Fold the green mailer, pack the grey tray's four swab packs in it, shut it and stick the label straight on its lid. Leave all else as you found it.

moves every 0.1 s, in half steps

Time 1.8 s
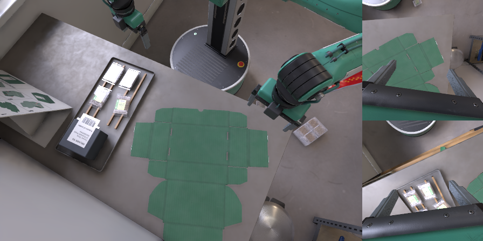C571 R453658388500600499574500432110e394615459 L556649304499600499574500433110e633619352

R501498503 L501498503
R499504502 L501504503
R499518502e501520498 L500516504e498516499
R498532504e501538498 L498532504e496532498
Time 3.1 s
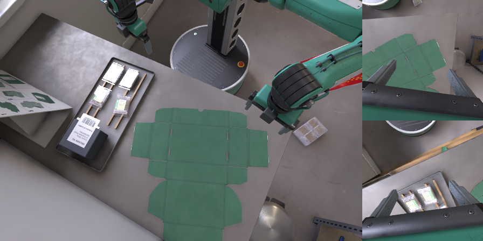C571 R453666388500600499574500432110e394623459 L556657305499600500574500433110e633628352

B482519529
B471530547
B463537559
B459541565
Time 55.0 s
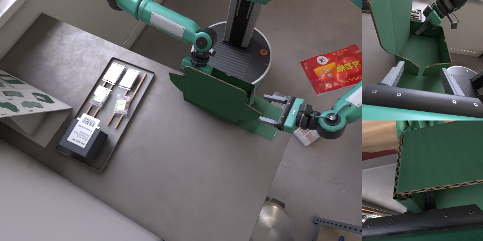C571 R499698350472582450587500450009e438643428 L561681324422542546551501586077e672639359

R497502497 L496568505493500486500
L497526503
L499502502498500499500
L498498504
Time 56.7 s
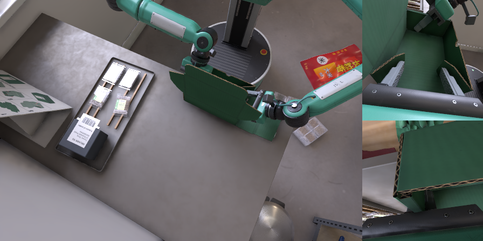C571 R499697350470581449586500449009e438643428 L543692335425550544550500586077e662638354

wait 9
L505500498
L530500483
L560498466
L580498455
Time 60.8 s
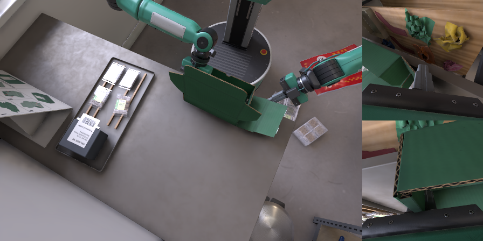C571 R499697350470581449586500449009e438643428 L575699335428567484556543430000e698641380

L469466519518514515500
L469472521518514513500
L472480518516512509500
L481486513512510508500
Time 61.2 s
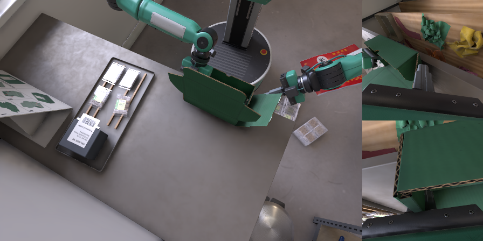C571 R499697350470581449586500449009e438643428 L570693339421562498545556431000e696642378

L485492513510508507500e496594505
L489492510510506507500e494600508
L486492511510506507500e490592507
L486492511510506507500e485582504
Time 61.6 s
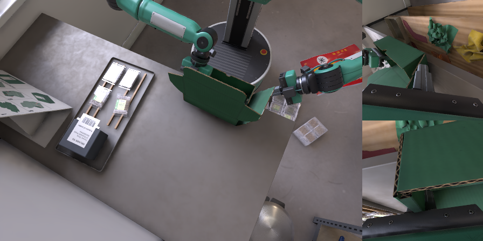C571 R499697350470581449586500449009e438642428 L568692340419559505541561432000e695657379

L489490504514498508500e489556504
L492482483518472513500e504520511
L495476463524448515500
L498474455527436517500
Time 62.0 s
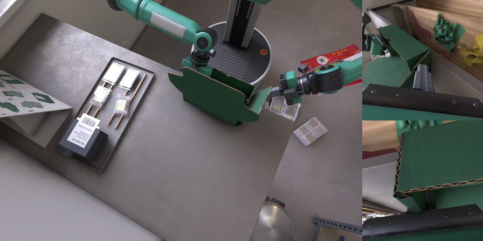C571 R499697350470581449586500449009e438643428 L566689337414551498545573449000e696663381

L501476445527442519522
L504480423520466518500
L506484400512488517540
L500490394508498512500
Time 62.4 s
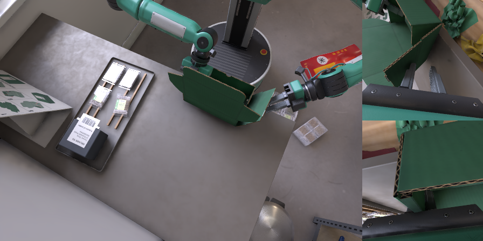C571 R499697350470581449586500449009e438643428 L567685321411542482545585474040e695664380

L490494416505500509512
L481492460501500503500
L471488500497500497508
L461482524495500491500
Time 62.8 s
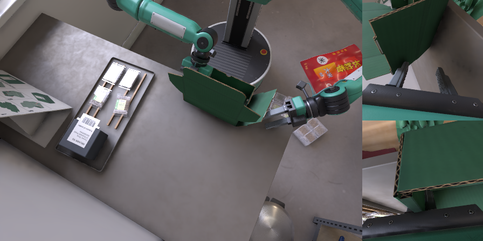C571 R499697350470581449586500449009e438643428 L563683311410540483543587475059e688668375

L454484529494500489500e480482476
L454486529493500490500
L454488528493500490500
L451492530494500489500
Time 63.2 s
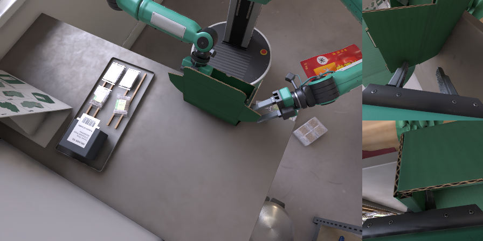C571 R499697350470581449586500449009e438642428 L554681316413545481549582472059e684665370

L446498532491500485500
L452512529488500479500
L462526525484502473497
L477536516481502465500
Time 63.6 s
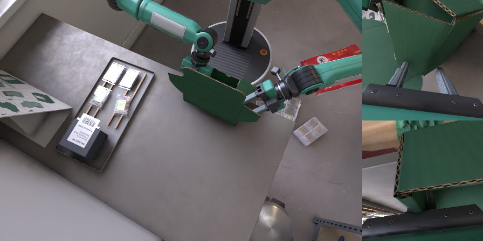C571 R499697350470581450586500449009e438642428 L545683322420556477560572465059e676665365

L487540509477500459491
L492544507474500451500
L493544506471502447490
L499540502470502445500
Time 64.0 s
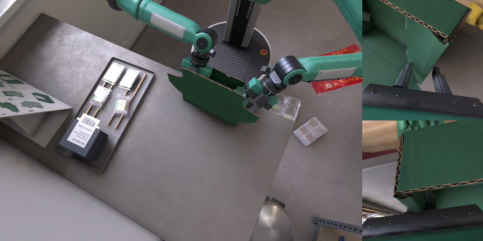C571 R499697350470582451586500448009e438643428 L544690322442572463579541454042e667663359

L501532503473502448495
L503514499483500461500
L503498499489500475490
L508488497492500483500
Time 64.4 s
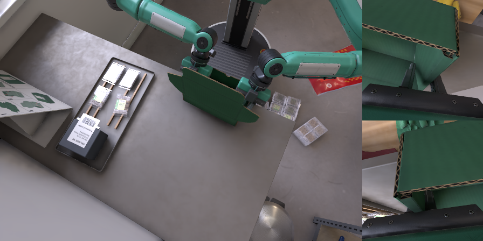C571 R499697350470581450586500448009e438643428 L545693322464579451587509451028e657660354

L507482499494502489490
L508482497496502489490
L508484497495502491490
L508488497497500497490
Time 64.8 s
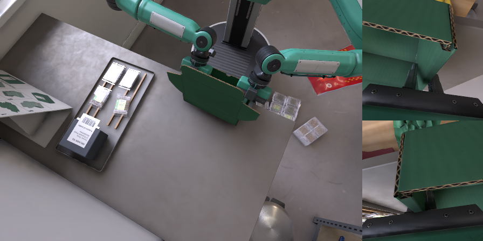C571 R499697350472580447586497449009e437643429 L546690321469580449586502450021e655658352

L507494499499500497490
L504496500499500497491
L502496501498500499492
L499496502498500499493
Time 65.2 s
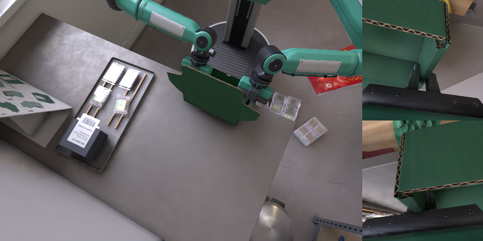C571 R499697350471580447586497449009e437643428 L547690321469580448587501450011e656658353

L498496504498500499494
L497494503500500500495
L498496504500500500495
L498496504501500503495
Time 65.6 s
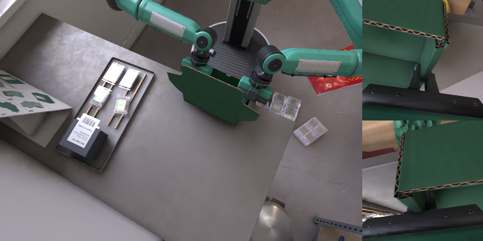C571 R499697350471580448586498449009e438643428 L547690320470580448586499450009e655657352

L498496504501500503500
hold
hold
R497508503502500505507 L498522505501500503507
L498548505
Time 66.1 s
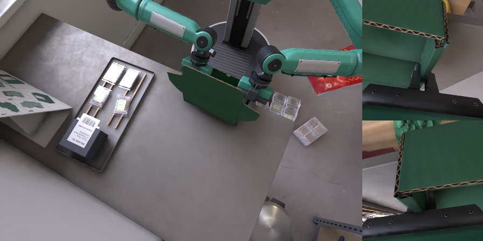C571 R499697350470580448586499449009e438643428 L547691321470580448586499449009e656658353

R498510499 L498552504
R501512498 L500550504503498499507
R500518500 L500546504
R500526500 L499540502
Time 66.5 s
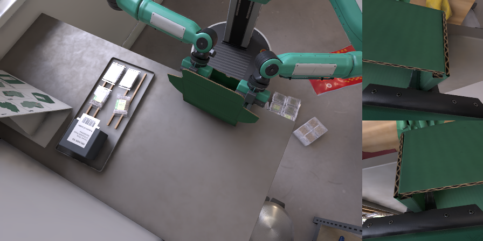C571 R499697350470582451586500449009e438643428 L547697321470580448586500449010e656661353

R500534500 L499540502
R500540500 L497542501
L497542501
L497538501
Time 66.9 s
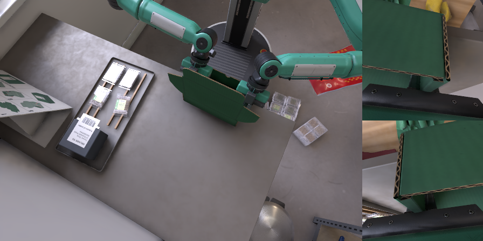C571 R499698350471582451586500449009e438643427 L547698321471581449586500450010e655661353

R500530500493498506507 L497530501
R500520500 L498520499
R500512500 L498510499
R501504498 L498502499
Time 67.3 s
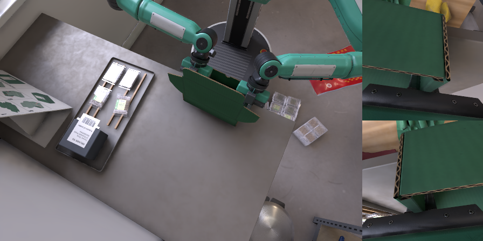C571 R499698350471582451586500449009e438643428 L547698321471581450586500450009e656661353

R500502500
hold
L497504501
hold
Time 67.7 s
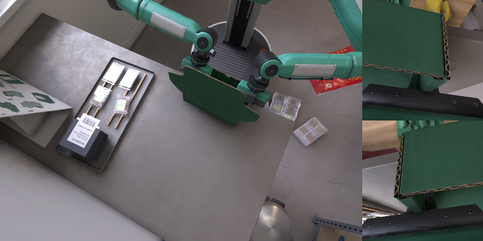C571 R499697350470581450586500449009e438642428 L547698321470580449586500450009e656661353

R501504498495498502521 L497504501499500502490
R501500498
R500496500
R500496500
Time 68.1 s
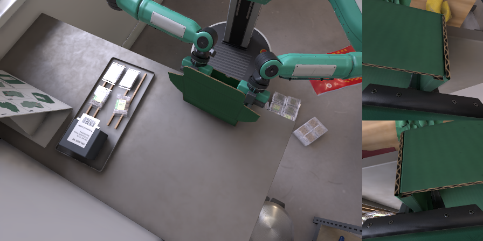C571 R499697350470581449586500449030e438642428 L547698321470581449586500449009e656661353

R501492503 L497504501497498501500
R507458514
R512420527
R512404536
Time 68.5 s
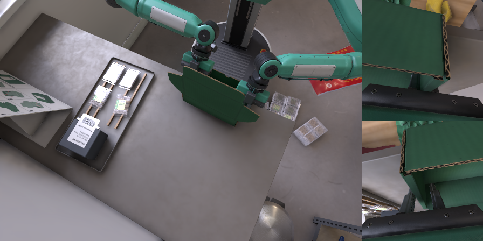C571 R500688352470580448586500449030e438638428 L547698321470581449586500450009e656661353

R500416539
R464440545
R432460553 L500502500
R415474556 L500494500
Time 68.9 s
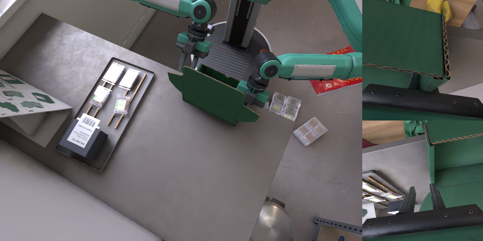C571 R495675362469579447586500449030e431630437 L547698321470580449586500450009e656661353

R414478553503502499540 L498484499
R412492543508500497540 L491480496
R407506530514498493537 L479484488500498500500
R404522518518498489500 L462492476500496500500
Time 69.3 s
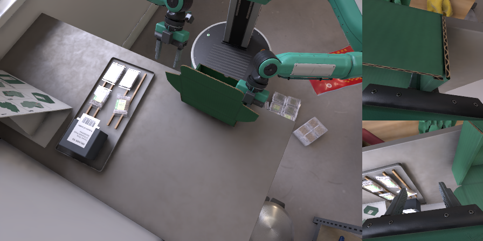C571 R476673371472583451587500450073e419631455 L545695319470580448587500450009e653660352

R404530509521498488500 L448496470500494500500
R403534504524496487500 L443500465500492500500
R402534504526496487500 L445500466499492502500
R403534504524496487500 L457502474
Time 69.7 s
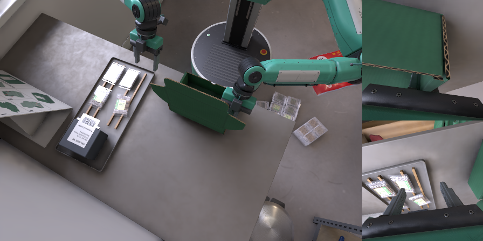C571 R455680372481592466588500452073e414635468 L533695312473580446589500455009e640660349

R410532505523496488500 L470506484499498502500
R422526506519498491500 L486512492
R443518505514498493500 L498512499500500500521
R468510503
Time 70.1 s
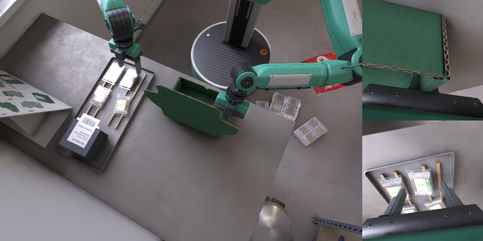C571 R438686373489597479589500454073e413637472 L529697310474580446590500456009e636661349

R490502502503500499500
R500498500
L503490503
L508452517
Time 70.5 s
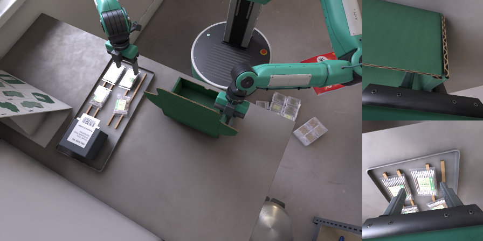C571 R437686373490597480589500454073e413638472 L529697310474580446590500456030e636661349

L517410530501498503500
L525400536506494505500
L530412531517490512500
L538436524533482524500
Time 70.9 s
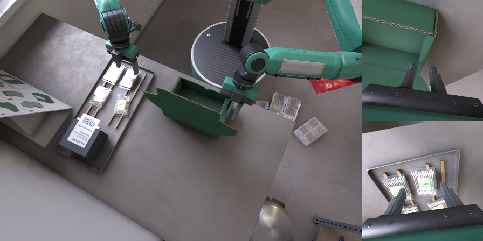C571 R437686373490597480589500454073e413638472 L533678317472582449591506459030e640654348

R502498501 L549454518549472538500
L555462514555466543500
L553466513555466543503
L544470509557462539500
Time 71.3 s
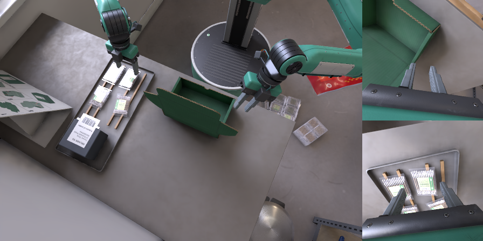C571 R437686373490597480589500454073e413638472 L544670320456586473590542489030e653656351

L536476503559458534500
L525482498560454527500
L520486496560452523500
L518488495563450522500
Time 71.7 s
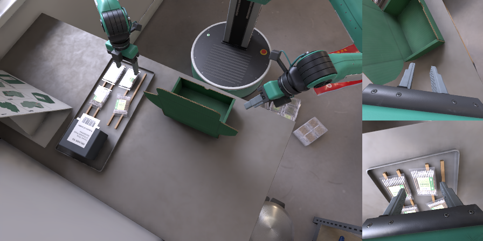C571 R437686373490597480589500454073e413638472 L550666319444582494575554539033e660659354

L518488495563450522500
L516488494564448523500
L517486492563448522500
L519486493564448523500
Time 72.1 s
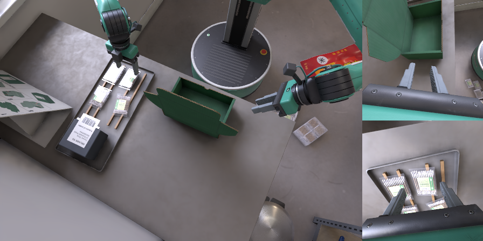C571 R437686373490597480589500454073e413638472 L553663317431572507544534583033e665663357

L518488495563450522500
L515490496553458520500e531510519
L510490498535470514500
L505494498519484506500
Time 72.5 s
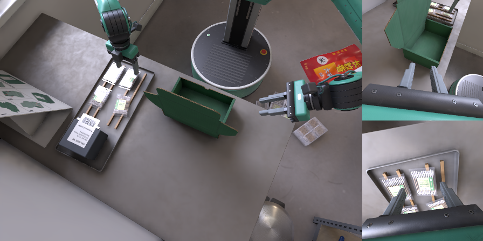C571 R437686373490597480589500454073e413638472 L556662316419559509513503599033e671665361

L502496501
hold
L501498503500500500500
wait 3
R501498503
hold
hold
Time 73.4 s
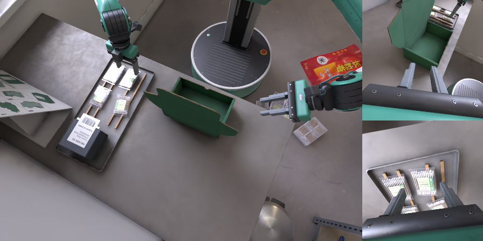C571 R437686373490597480589500454073e413638472 L556661316419558509511500599033e672665362

L501498503
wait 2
R465494510508500497500e500494500
R428494518515500491500e498488508
R412502519518500490500e499498502
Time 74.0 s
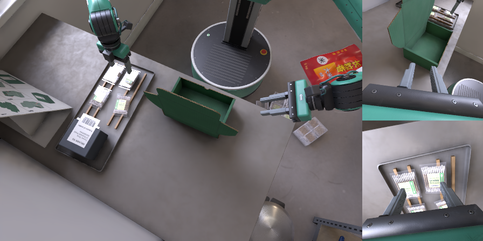C571 R428686375494599487589500454073e412636473 L557661316419558509511500599033e672664362

R421516519518498490500e502508492
R449530510511498494500
R476544504
R496542500
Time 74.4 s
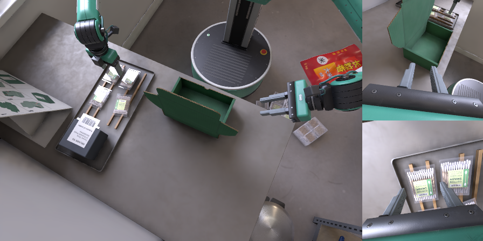C571 R418693376497600494589499455073e412639473 L556661316419558509511500599033e672665362

R500536500
R500520500
R499508502500500500480
R501502503
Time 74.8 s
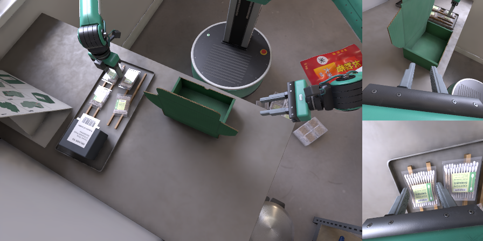C571 R418697376497600494589500455053e412641473 L556661316419558509511500599033e672665362

R502504501
hold
R501498503
R501480503
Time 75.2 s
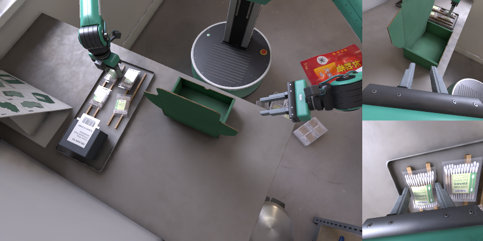C571 R418698376497600494589500455053e412641473 L556661316419558509511500599033e672665362

R503456503
R516424499
R535404492
R573422476
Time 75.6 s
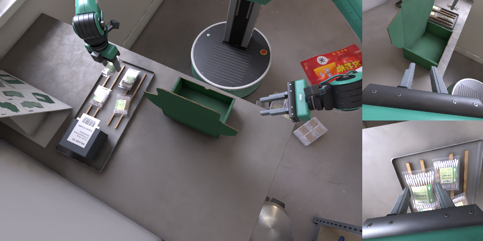C571 R423682375497600493589499455053e413636472 L556661316419558509511500599033e672665362

R609452459e524476434
R626470450e531476422
R629472449
R631472450
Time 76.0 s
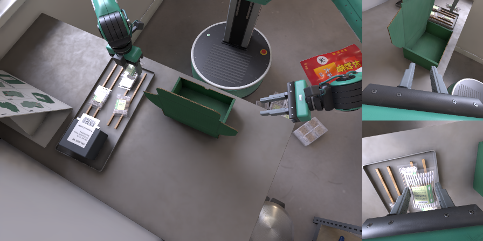C571 R449676364497600494589500455053e418631457 L556661316419558509511499599033e672665362

R626478450
R622488446499500502500
R620498438
R621504437
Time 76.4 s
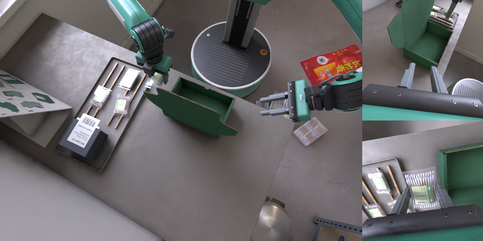C571 R471674353496600494589501455053e430629438 L557661316419558509511500599033e672665362

R621504437
R620504440e587494416
R622504439
R619504438
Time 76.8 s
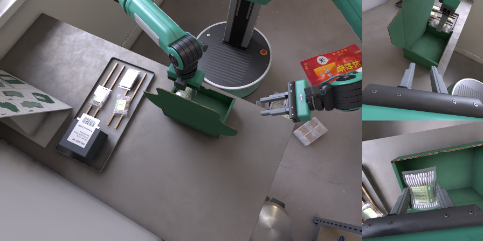C571 R500675338496600494589501455053e448628420 L557661316419558509511500599033e672665362

R613508440
R590522447
R560532459
R528526478
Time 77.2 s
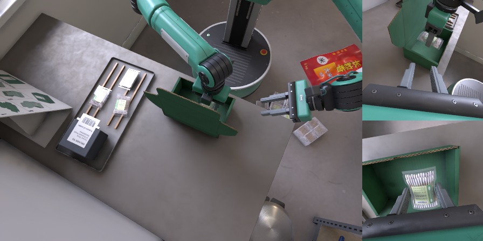C571 R516679328496600495589501455053e466630408 L557661316419558509511499599033e672665362

hold
hold
hold
hold
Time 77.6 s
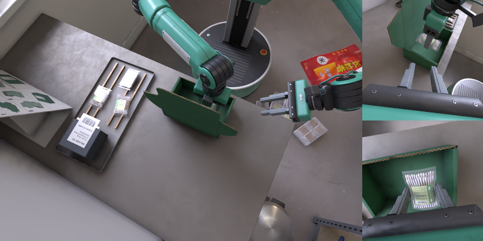C571 R517681327497600494589500455053e468631408 L557661316419558509511500599033e672665362

hold
hold
R497498503
hold
hold
